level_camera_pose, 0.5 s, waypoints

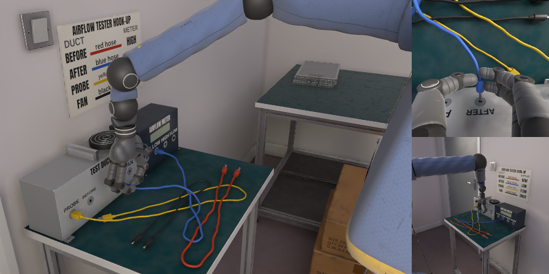R -222 628 979, 0 100 -2, -52 -2 -85, 5, tips 0 -17 158, 15 5 160, -15 16 161. Camera 685, 1 42 91, 100 -1 0
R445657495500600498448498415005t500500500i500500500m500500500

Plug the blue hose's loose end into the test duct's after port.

R442657496499600498448498415000t500510495i500492495m500489494
